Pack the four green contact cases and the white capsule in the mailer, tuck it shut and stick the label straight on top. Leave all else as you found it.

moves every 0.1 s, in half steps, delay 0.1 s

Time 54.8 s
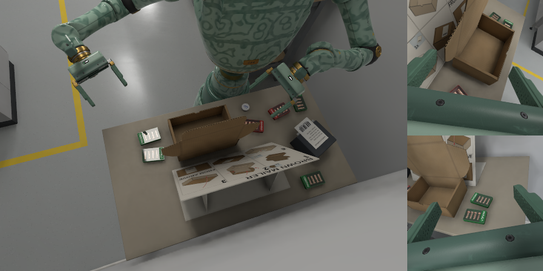C568 R435674353561537430425499434110e442667451 L559677351430558458445493583110e659670404

hold
L500498500
L500494494499498502500
L500488485496494507500
L502480477493488512500e500504508
L505472470490484517500e503504510
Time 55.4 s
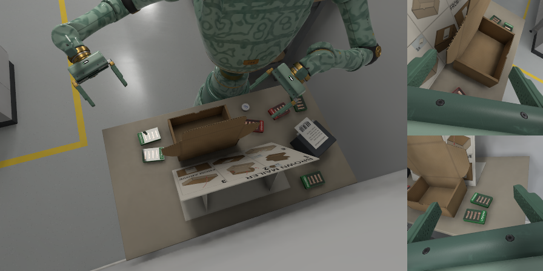C568 R435674353561537430425499434110e442667451 L559676350429555456443492582110e658671404

L509462463487482522500e502508514
L513454455484480527500e500510516
L518444452481478530500e501510518
L523436453477478531500e500512523
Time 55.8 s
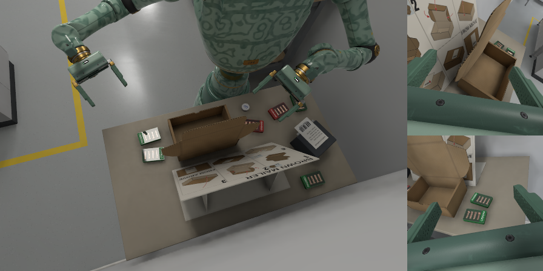C568 R435674353561537430425499434110e442667451 L561668342429539442434490574110e659672406

L530426457472480534500e498512525
L536420464468482535500e499514529
L540416473463486534500e500514531
L542414487459490533500e498514533
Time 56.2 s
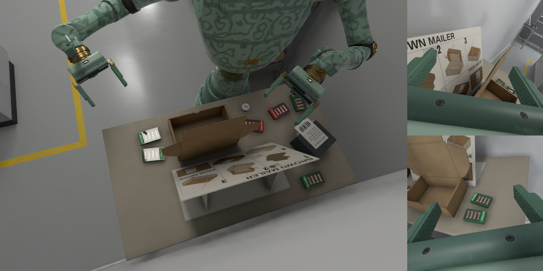C568 R435674353561537430425499434110e442667451 L567653332433509427426487566110e659674411

L542418502456494530500e499516535
L538426517454500522500e497516536
L531438533454506514500e497516538
L522454546456514507500
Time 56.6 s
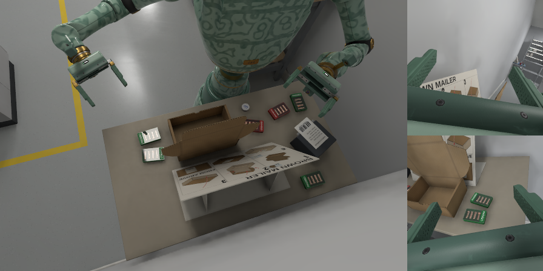C568 R435674353561537430425499434110e442667451 L576635332437472427426493567110e660676418

L511474557460518498500e496512538
L502498562463522487500e496512540
L494524564471526477500e496510540
L490548558480526470500e497508538
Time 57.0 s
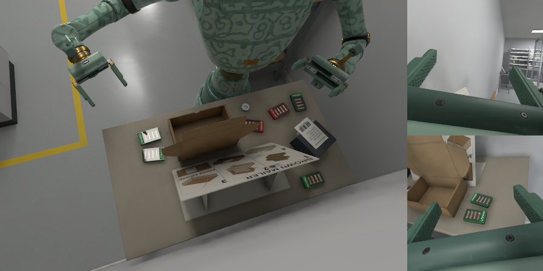C568 R435674353561537430425499434110e442667451 L578629343428455447435515575110e660678426

L489570554488526462500e499504535
L494590549499524455500e501502535
L503606543508522450500e503500534
L512614536515518448500e502498531
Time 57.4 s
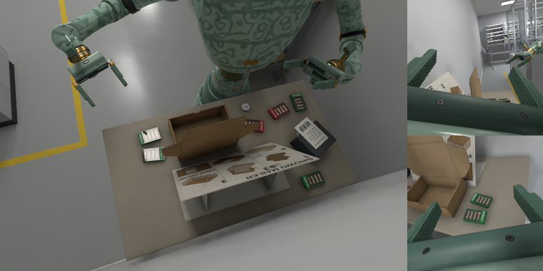C568 R435674353561537430425499434110e442667451 L577644355410473466458537583110e659679435

L523618531522514449500e504498530
L534616528528508449500e503496528
L542610526531504453500e505496526
L550604526533500454500e504496524
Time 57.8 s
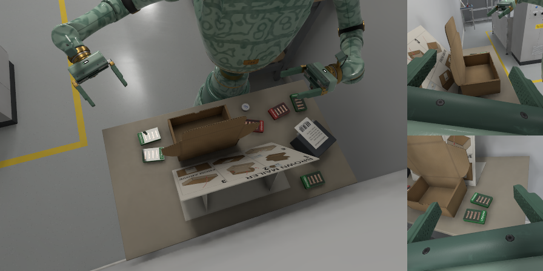C568 R435674353561537430425499434110e442667451 L581668363404512475480534592110e659679442

L554592525533496458500e504496522
L554578523530494463500e503494518
L551568522528494466500e502494514
L544554519526494473500e503496512
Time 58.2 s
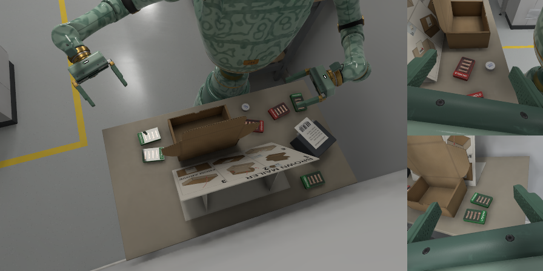C568 R435674353561537430425499434110e442667451 L592689369413546480486515598110e660678447

L538542517521492478500e503498510
L531530515516494483500e502498508
L519518510510496489500e501498504
L510510506504498493500e502498501
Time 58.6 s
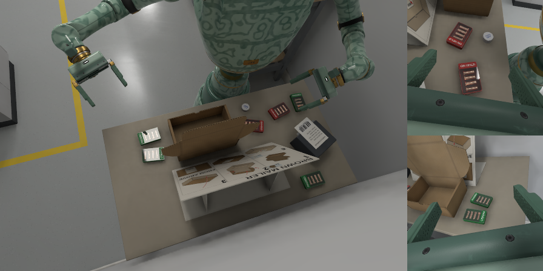C568 R435674353561537430425499434110e442667451 L601698373423562485482502598110e660678450

hold
hold
L476510502500504500491
L450520505499506498475
